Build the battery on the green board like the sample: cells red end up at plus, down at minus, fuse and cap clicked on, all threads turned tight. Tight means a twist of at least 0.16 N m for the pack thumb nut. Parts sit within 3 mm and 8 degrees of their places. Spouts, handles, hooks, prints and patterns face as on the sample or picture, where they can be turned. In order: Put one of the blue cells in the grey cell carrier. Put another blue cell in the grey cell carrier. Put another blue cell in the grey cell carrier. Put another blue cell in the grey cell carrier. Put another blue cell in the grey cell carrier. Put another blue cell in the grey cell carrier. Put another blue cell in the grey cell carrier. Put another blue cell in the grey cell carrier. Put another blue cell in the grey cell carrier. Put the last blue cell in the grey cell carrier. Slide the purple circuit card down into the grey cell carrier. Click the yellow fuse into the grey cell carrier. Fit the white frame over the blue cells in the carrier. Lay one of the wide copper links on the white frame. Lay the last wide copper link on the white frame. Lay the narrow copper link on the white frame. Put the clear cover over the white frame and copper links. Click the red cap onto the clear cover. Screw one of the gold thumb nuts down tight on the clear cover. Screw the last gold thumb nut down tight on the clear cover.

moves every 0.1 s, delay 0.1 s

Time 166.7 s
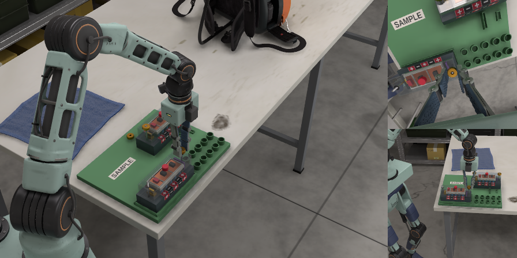C541 R490770535500600500570500571022e438648487

R500500499500556499500
R499500499500555499500
R499500499500555499500
R499500499500551499500
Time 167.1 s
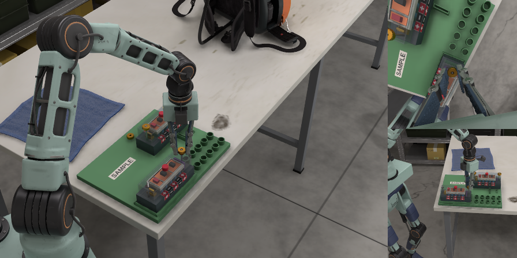C541 R490770535500600500600500495022e433651491

R499500499500532500500
hold
hold
hold
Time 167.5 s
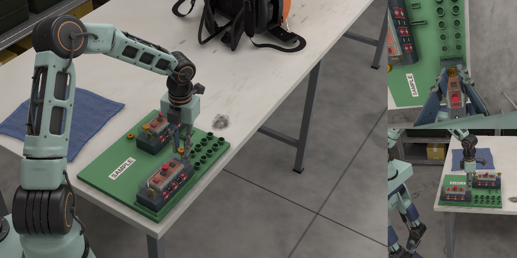C541 R490770535500600500591500458022e429653494

R499500499500500500510
R499500499500500500506
hold
hold
R500500501499487500500
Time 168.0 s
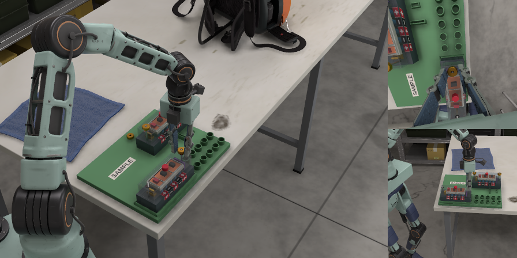C541 R490770534500600500590500457028e429653494

R500500500499465500500
R501500500500449500500
R500500500500445501500
R500500500500446501500
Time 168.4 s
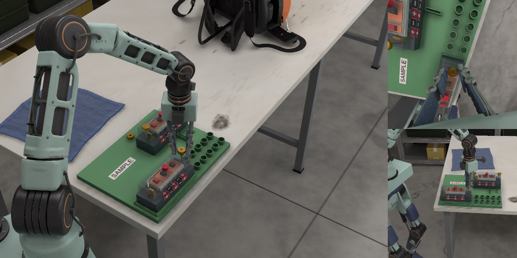C541 R490770535500600500600500502028e432651491

R500500500500445500500
R500500500500445500500
R500499500500445500500e511496492
R500500500500445501500
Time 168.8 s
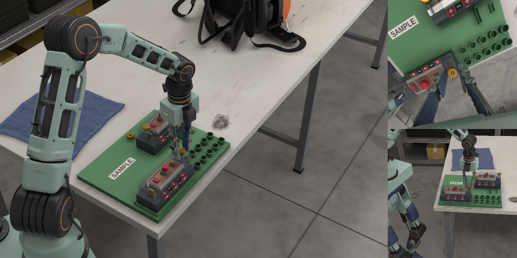C541 R490770535500600500566500575028e439648486

R500500500500445501500
R501500500500446500500
R500500500500446500500
R500500500499445500500
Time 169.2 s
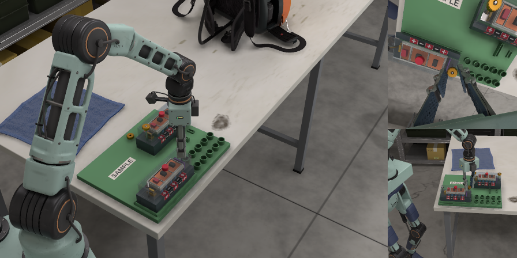C541 R490770535500600500490500599028e444647483

R501500500499445500500
R500500500500446501500
R500500500500445501500
R500500500500445500500
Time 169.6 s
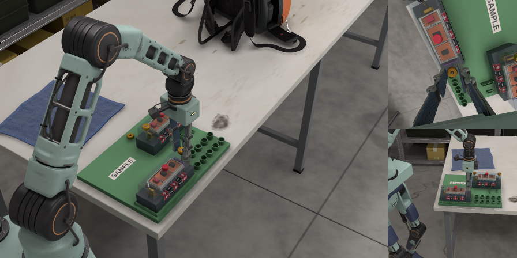C541 R490770535500600500420500559028e450646479

R500500500500445500500
R500500500500445500500
R500500500499445500500
R500500500499445500500
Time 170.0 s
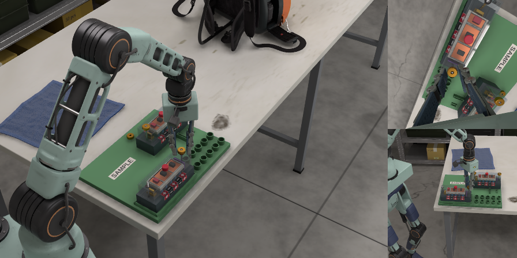C541 R490770535500600500402500480028e456646475

R500500500500445501500
R500500500500446501500e511502493
R500500500500446500500
R499500501500445500500
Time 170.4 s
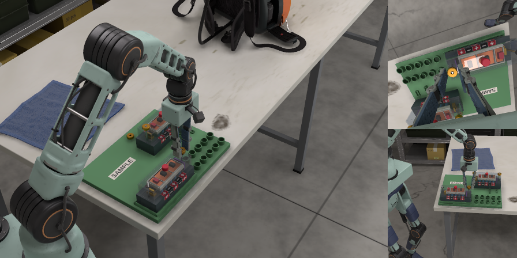C541 R490770534500600500449500414028e461647471

R500501500500445500500
R501501500500446500500
R500500500499446500500
R500500500499445500500
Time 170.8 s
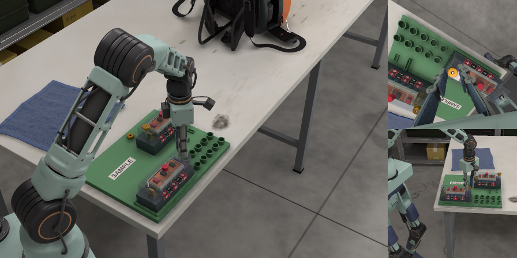C541 R490770535500600500529500404028e467648468

R500500500500445500500
R500500499500457501500
R500500500500480501500
R501500501500496500500
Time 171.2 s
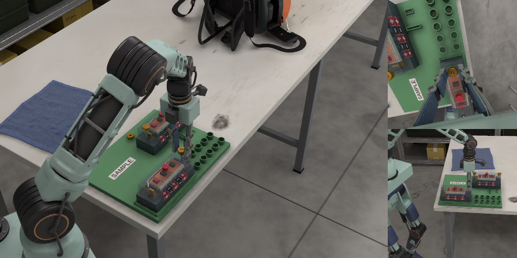C541 R490770534500600500587500451028e473651464

R500500500
R500500499500500500488
hold
R500500500
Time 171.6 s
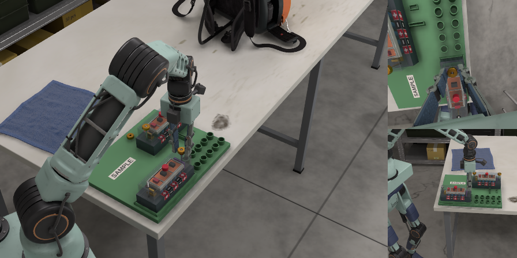C541 R490770535500600500589500455028e473651464

hold
hold
R500500500500500500492
hold
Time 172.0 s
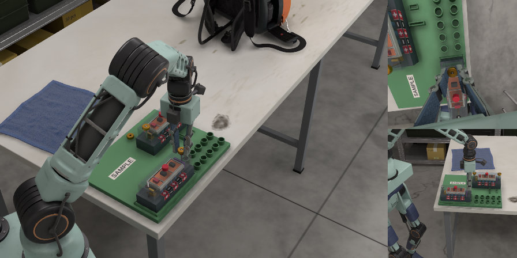C541 R490770535500600500589500455022e473651464

hold
R500500500500523500500
R500500500501546500500
R500500500500555500500
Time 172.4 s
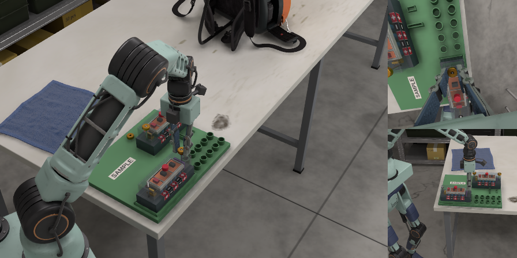C541 R490770535500600500582500443022e472651465

R500500500500555500500
R500500500500555499500
R500500500500555499500
R500500500500555500500
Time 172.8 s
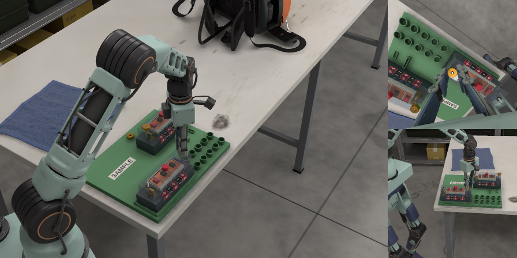C541 R490770534500600500514500401022e466648468

R500500500500554500500
R500500500500555499500
R500500500500555499500e483496510
R500500500500555499500
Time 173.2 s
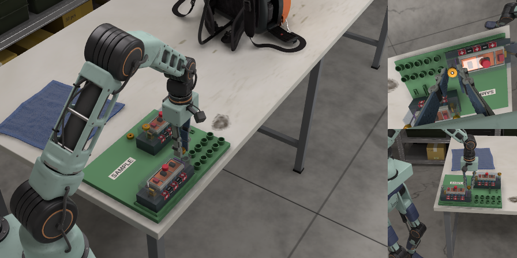C541 R490770534500600500436500423022e460647472

R500500500500555499500
R500500500500554499500
R500500500501555499500
R500500500501555499500
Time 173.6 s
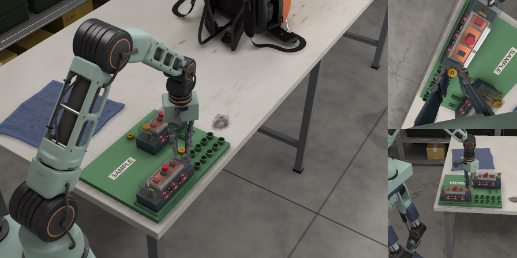C541 R490770534500600500400500496022e454646476

R500500500500555499500
R500500501500554500500
R500500500500554500500
R500500500500555500500
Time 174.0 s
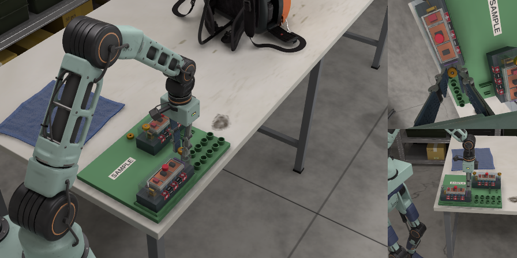C541 R490770534500600500429500571022e449646479

R500500500500555500500
R500500500500555499500
R500500500500555499500
R500500500500555500500e483504511
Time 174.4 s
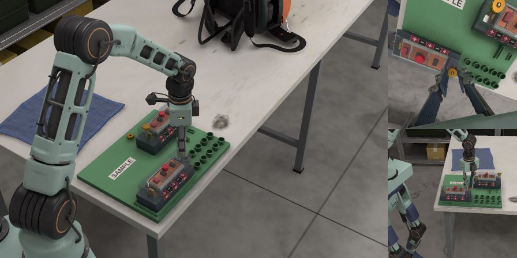C541 R490770535500600500505500600022e443647483

R500500500500555500500
R500500500500555499500
R500500500500554499500
R499500500500554499500
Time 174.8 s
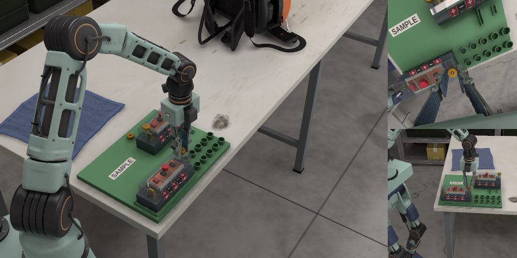C541 R490770535500600500578500563022e437649488

R499500500500554499500
R499500499500555499500
R499499499500551499500
R499499499500532499500
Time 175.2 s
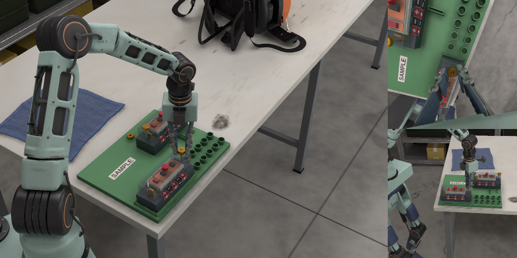C541 R490770535500600500599500485022e431652492

R499499499500511500500
R500500499
hold
R499499499499499500510
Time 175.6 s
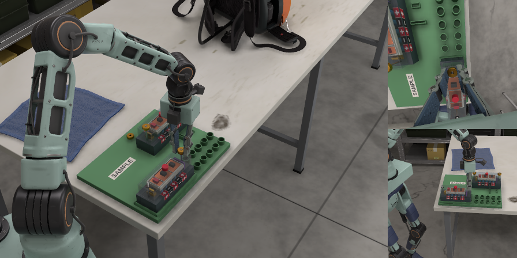C541 R490770535500600501590500457022e429653494

R499499499499500500506
hold
hold
R501501501500495500500
